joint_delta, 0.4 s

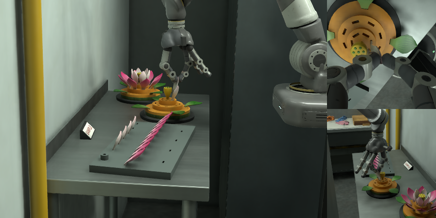R joints -7 20 -39 109 -7 67 100, 488 -216 150, -5 -2 -100, -90 -43 6, 0, tips 0 -14 176, 30 109 169, 0 10 178, -30 111 168. Torso joints 728. Base. Camera 497 1747 527, 2 -97 -25, -100 -3 2

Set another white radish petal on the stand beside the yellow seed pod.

R508490508516513471469500t500504499i500500500m500494497r500504497 B500500500
